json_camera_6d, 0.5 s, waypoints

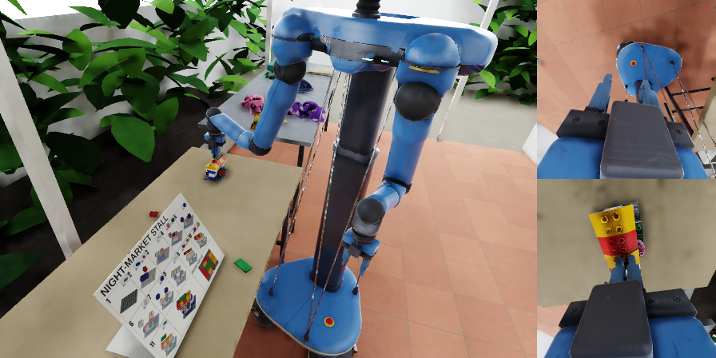R -272 -120 1597, -5 83 55, -96 -20 21, 9. L 271 274 977, -5 83 55, -76 -39 52, 50. Base. Camera 898, 5 -83 -55
{"right": {"position": [-0.272, -0.120, 1.597], "rotation": [-0.285, 0.517, -0.807, -0.957, -0.200, 0.210], "gripper": 0.009}, "left": {"position": [0.271, 0.274, 0.977], "rotation": [-0.647, 0.394, -0.653, -0.761, -0.386, 0.521], "gripper": 0.050}, "base": [0.000, 0.000, 0.000]}

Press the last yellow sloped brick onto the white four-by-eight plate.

{"right": {"position": [-0.272, -0.123, 1.595], "rotation": [-0.293, 0.516, -0.805, -0.955, -0.204, 0.216], "gripper": 0.024}, "left": {"position": [0.271, 0.274, 0.977], "rotation": [-0.650, 0.392, -0.651, -0.758, -0.389, 0.523], "gripper": 0.050}, "base": [0.000, 0.000, 0.001]}
